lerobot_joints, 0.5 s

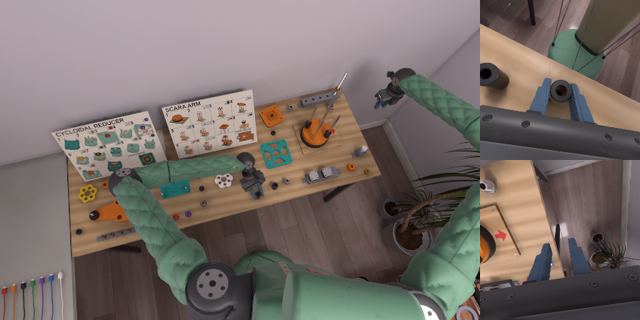R joints 97 43 -123 71 105 -65 4, 936 -437 180, 1 0 -100, 33 -94 0, 28. L joints 59 49 -96 114 -79 67 90, 481 118 25, -53 -37 -76, -57 82 0, 29. Torso joints 788. Base. Camera 170 178 1329, 35 3 -94, 8 -100 0
{"right_j1.pos": 97.4, "right_j2.pos": 42.8, "right_j3.pos": -122.7, "right_j4.pos": 71.2, "right_j5.pos": 104.5, "right_j6.pos": -65.3, "right_j7.pos": 4.3, "right_grip.pos": 25, "left_j1.pos": 59.0, "left_j2.pos": 49.1, "left_j3.pos": -95.8, "left_j4.pos": 113.7, "left_j5.pos": -79.3, "left_j6.pos": 67.0, "left_j7.pos": 89.7, "left_grip.pos": 26, "t1.pos": 787.8, "forward.pos": 0.0, "left.pos": 0.0, "turn_left.pos": 0.0}

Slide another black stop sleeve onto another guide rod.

{"right_j1.pos": 97.5, "right_j2.pos": 42.9, "right_j3.pos": -122.6, "right_j4.pos": 71.2, "right_j5.pos": 104.5, "right_j6.pos": -65.4, "right_j7.pos": 4.3, "right_grip.pos": 25, "left_j1.pos": 62.8, "left_j2.pos": 48.9, "left_j3.pos": -93.8, "left_j4.pos": 115.8, "left_j5.pos": -76.2, "left_j6.pos": 69.8, "left_j7.pos": 92.8, "left_grip.pos": 0, "t1.pos": 786.9, "forward.pos": 0.0, "left.pos": 0.0, "turn_left.pos": 0.0}
